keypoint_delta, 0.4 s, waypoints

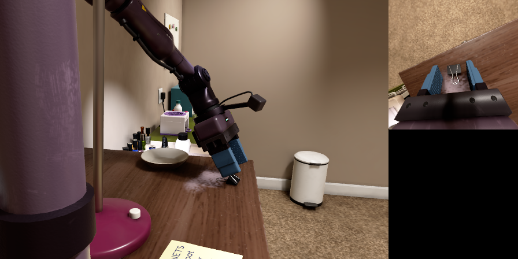R 86 218 578, 46 87 -18, -37 0 -93, 52. Camera 260, 1 25 97, 100 -3 0

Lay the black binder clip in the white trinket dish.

R504519499499499499499499499
